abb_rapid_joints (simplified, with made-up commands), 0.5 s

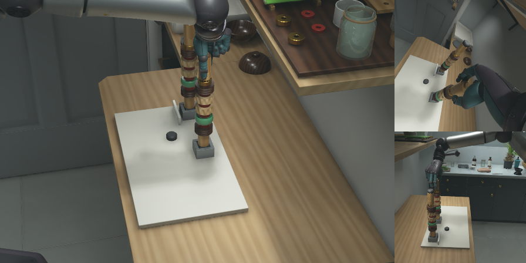R joints 17 58 46 57 -1 70 -84, 647 146 265, 0 0 -100, -7 100 0, 35, tips 15 22 125, 24 72 126, 7 72 126, -10 40 66, -21 39 60. Torso joints 767. Base. Camera 816 -1091 1061, -12 78 -62, 99 15 1
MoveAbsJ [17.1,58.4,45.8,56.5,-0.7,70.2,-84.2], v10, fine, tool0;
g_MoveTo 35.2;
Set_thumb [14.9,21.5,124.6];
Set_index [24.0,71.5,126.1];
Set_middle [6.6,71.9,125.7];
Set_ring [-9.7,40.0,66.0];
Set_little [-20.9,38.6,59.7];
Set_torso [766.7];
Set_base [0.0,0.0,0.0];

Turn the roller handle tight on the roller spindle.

g_MoveTo 5.4;
Set_thumb [17.5,50.0,117.4];
Set_index [22.1,51.5,122.4];
Set_middle [5.5,54.0,121.0];
Set_ring [-9.7,40.0,63.0];
Set_little [-20.9,38.6,56.7];
Set_base [-0.1,0.1,0.0];
